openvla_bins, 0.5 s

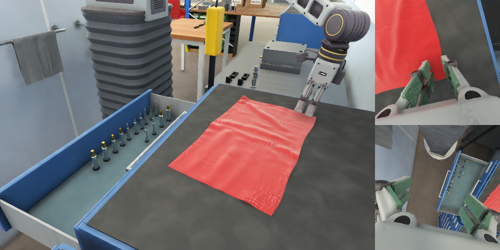R -387 -531 736, -1 85 53, 91 23 -35, 112. L 352 -55 743, -14 80 59, 53 -44 72, 28. Camera 565, 1 -85 -52

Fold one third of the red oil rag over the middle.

128 128 128 128 128 128 255 129 136 130 127 129 127 63
